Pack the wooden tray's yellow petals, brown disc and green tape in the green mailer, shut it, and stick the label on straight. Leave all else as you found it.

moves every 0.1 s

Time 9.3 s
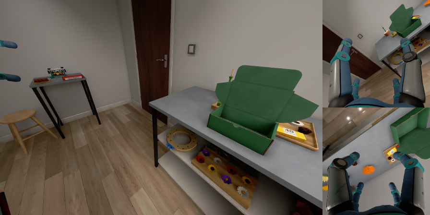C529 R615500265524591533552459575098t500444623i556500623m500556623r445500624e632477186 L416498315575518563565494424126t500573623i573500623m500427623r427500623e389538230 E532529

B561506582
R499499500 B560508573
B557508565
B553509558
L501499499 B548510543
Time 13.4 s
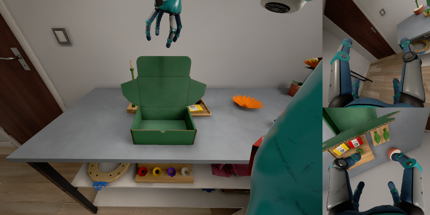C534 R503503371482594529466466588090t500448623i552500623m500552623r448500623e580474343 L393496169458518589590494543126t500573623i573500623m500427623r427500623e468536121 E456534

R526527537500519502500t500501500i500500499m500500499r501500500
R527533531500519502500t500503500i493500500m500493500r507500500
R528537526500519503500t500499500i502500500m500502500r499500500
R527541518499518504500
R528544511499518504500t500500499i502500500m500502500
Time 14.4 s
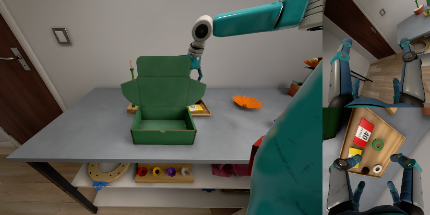C534 R534549381493596526535478591084t500451623i549500623m500549623r451500623e600485332 L393496169458518589590494543126t500573623i573500623m500427623r427500623e468536121 E456534

R525542482485517500500t500501500i499500500m500499500r501500500
R522541482485516499500t500505500i492500500m500492500r507500500
R518536485487514498500t500499500i502500500m500502500r498500500
R512527489491511498500r498500500
R507516494495507499500
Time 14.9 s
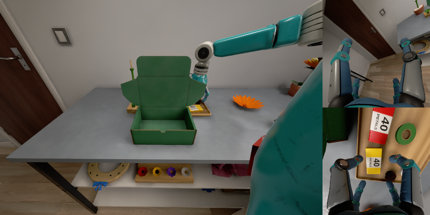C534 R544568372499600505558497582080t500453623i546500623m500546623r453500623e601493330 L393496169458518589590494543126t500573623i573500623m500427623r427500623e468536121 E456534

R503507497
hold
R500499500
R500499500
hold
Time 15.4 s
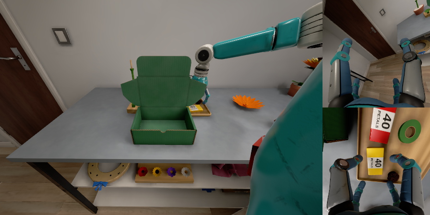C534 R545570372499600504559497581081t500453623i547500623m500547623r452500623e601494329 L393496169458518589590494543126t500573623i573500623m500427623r427500623e468536121 E456534

hold
R501503500
R502509500t500499500i501500500m500501500r499500500
R503516500
R503521500
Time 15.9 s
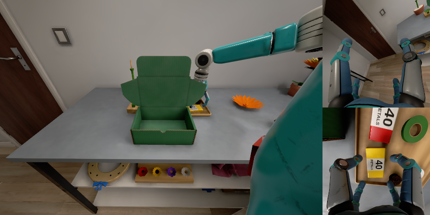C534 R546575372499600504559498581082t500452623i548500623m500548623r452500623e601497329 L393496169458518589590494543126t500573623i573500623m500427623r427500623e468536121 E456534

R502521500
R502518500t500504500i496500500m500496500r504500500
R501514500t500505500i495500500m500495500r505500500
R500510500t500505500i495500500m500495500
R499505499t500505500i495500500m500495500r505500500
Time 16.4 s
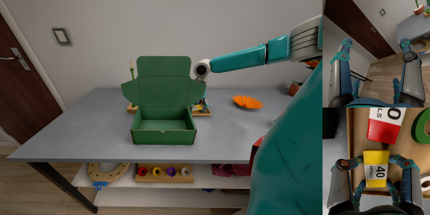C534 R546583372499600504559497581074t500456623i544500623m500544623r455500623e599502328 L393496169458518589590494543126t500573623i573500623m500427623r427500623e468536121 E456534

Rt500505500i495500500m500495500r505500500
R500501500t500499500i501500500m500499500
Rt500499500i501500500r501500500
Rt500504499i494500499m500495499r506500499
Rt500509499i488500499m500489499r511500499
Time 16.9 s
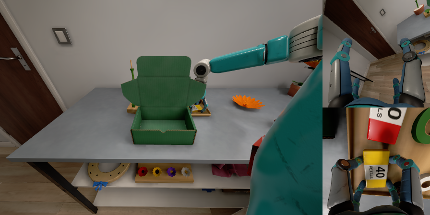C534 R546584372499600504559497581071t500457623i543500623m500542623r456500623e598502328 L393496169458518589590494543126t500573623i573500623m500427623r427500623e468536121 E456534

Rt500512498i484500497m500485497r515500498
Rm500486498
R500499500
R500494500i487500498m500488498
R501487500501500500500
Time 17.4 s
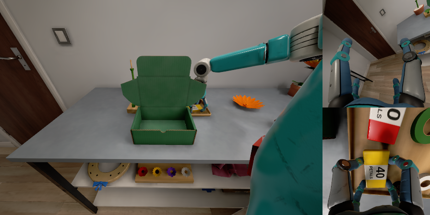C534 R546582372499600504559497581068t500459623i541500623m500540623r458500623e599502328 L393496169458518589590494543126t500573623i573500623m500427623r427500623e468536121 E456534

R507477501502498500500
R515470501503495500500
R529471503507491499500
R541476504511489498500
R548482503514488496500m500487498
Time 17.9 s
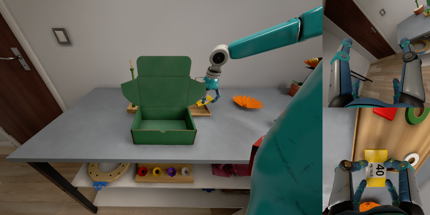C534 R561569374500598518546484587059t500468621i530500621m500540623r459500623e610486325 L393496169458518589590494543126t500573623i573500623m500427623r427500623e468536121 E456534

R550489500513488495500t500501500
R550494495509488493500e513453489
R548497488505488492500e503454494
R539499475501488493500r513500498
R525499462498488494500
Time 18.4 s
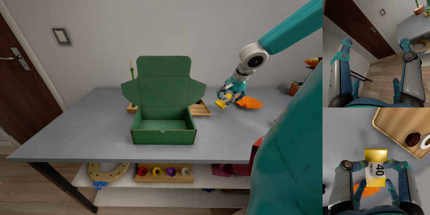C534 R584567368506595530524470592058t500468621i528500621m500540623r458500623e615461320 L393496169458518589590494543126t500573623i573500623m500427623r427500623e468536121 E456534

R504497455497488495500
R486496454497488497500
R474495458498488499500
R467494461498489499500
R462492466498488500500
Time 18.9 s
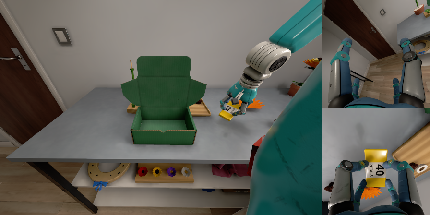C534 R573565343504596527498473596058t500468621i528500621m500540623r458500623e612453320 L393496169458518589590494543126t500573623i573500623m500427623r427500623e468536121 E456534

R459490471498488501500
R456489475499488501500
R454488479499487502500
R453486483499487502500
R452485487499488502500
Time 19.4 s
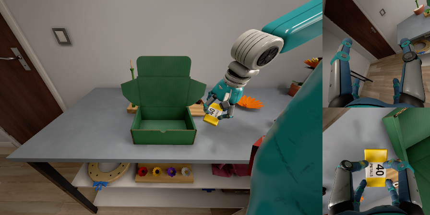C534 R548558331495597525476475594058t500468621i528500621m500540623r458500623e616472320 L393496169458518589590494543126t500573623i573500623m500427623r427500623e467536121 E456534

R451485491500488503500
R450485494500487503500
R450485498499487502500
R451486501499488501500
R450487503497488500500
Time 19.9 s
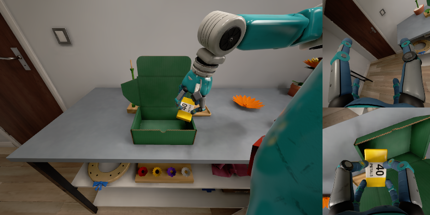C534 R521551329486597521455475586058t500468621i528500621m500540623r458500623e602495329 L393496169458518589590494543126t500573623i573500623m500427623r427500623e468536121 E456534

R449490505495488498500
R448496507493488496500
R450503508491487494500
R460515508491488494500
R471524506493490495500
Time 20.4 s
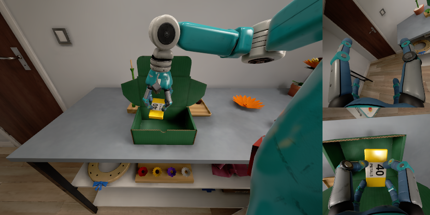C534 R496554333493600503435493576058t500468621i528500621m500540623r458500623e573505337 L393496169458518589590494543126t500573623i573500623m500427623r427500623e468536121 E456534

R483522504496492497500
R492514502498495498500
R497506500
hold
R500499500
